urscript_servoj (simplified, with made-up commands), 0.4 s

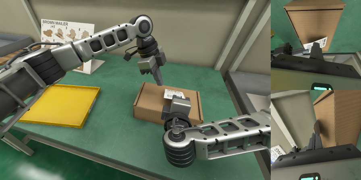R joints 78 23 -110 126 -4 -108 19, 455 -69 127, 96 -9 -26, -26 2 -97, 0. L joints 82 18 -72 75 94 -85 -55, 510 -2 157, -4 -41 -91, 94 -32 10, 0. Torso joints 366. Base. Head 11 41. Camera 123 17 447, 74 15 -66, 20 -98 0
right: servoj([1.3538, 0.4070, -1.9232, 2.2036, -0.0707, -1.8860, 0.3280])
right: rq_move(255)
left: servoj([1.4356, 0.3229, -1.2552, 1.3084, 1.6451, -1.4777, -0.9564])
left: rq_move(255)
set_torso([0.366])
set_base([0.000, 0.000, 0.0000])
set_head([0.2006, 0.7217])

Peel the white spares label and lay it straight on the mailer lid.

right: servoj([1.2897, 0.3907, -1.9812, 2.1670, -0.1458, -1.8853, 0.3714])
left: servoj([1.4097, 0.1896, -1.3114, 1.2061, 1.6016, -1.3956, -0.9412])
set_torso([0.368])
